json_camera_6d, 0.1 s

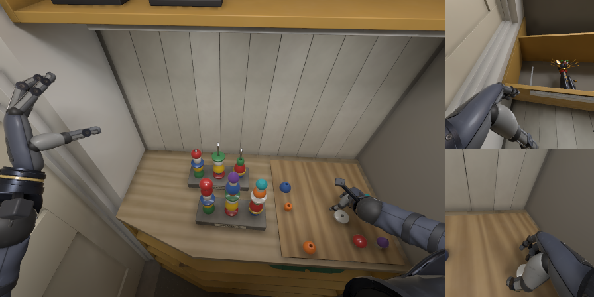R 440 204 771, -20 49 85, 74 -49 45, 43, tips 15 7 125, 15 86 126, 6 43 74, -10 40 66, -22 39 60. L -293 -82 393, 49 -62 62, 48 78 40, 96, tips 15 12 123, 21 -106 124, 4 -106 125, -13 -107 122, -28 -104 102. Camera 787, 0 -68 -73
{"right": {"position": [0.440, 0.204, 0.771], "rotation": [-0.638, -0.723, 0.267, 0.745, -0.490, 0.453], "gripper": 0.043, "thumb": [0.015, 0.007, 0.125], "index": [0.015, 0.086, 0.126], "middle": [0.006, 0.043, 0.074], "ring": [-0.010, 0.040, 0.066], "little": [-0.022, 0.039, 0.060]}, "left": {"position": [-0.293, -0.082, 0.393], "rotation": [0.728, -0.099, -0.678, 0.480, 0.780, 0.401], "gripper": 0.096, "thumb": [0.015, 0.012, 0.123], "index": [0.021, -0.106, 0.124], "middle": [0.004, -0.106, 0.125], "ring": [-0.013, -0.107, 0.122], "little": [-0.028, -0.104, 0.102]}}

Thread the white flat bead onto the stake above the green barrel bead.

{"right": {"position": [0.463, 0.235, 0.772], "rotation": [-0.619, -0.735, 0.278, 0.762, -0.476, 0.439], "gripper": 0.043, "thumb": [0.015, 0.007, 0.125], "index": [0.015, 0.086, 0.126], "middle": [0.006, 0.043, 0.074], "ring": [-0.010, 0.040, 0.066], "little": [-0.022, 0.040, 0.059]}, "left": {"position": [-0.293, -0.082, 0.394], "rotation": [0.730, -0.101, -0.676, 0.481, 0.779, 0.402], "gripper": 0.096, "thumb": [0.015, 0.012, 0.123], "index": [0.021, -0.106, 0.124], "middle": [0.004, -0.106, 0.125], "ring": [-0.013, -0.107, 0.122], "little": [-0.028, -0.104, 0.102]}}
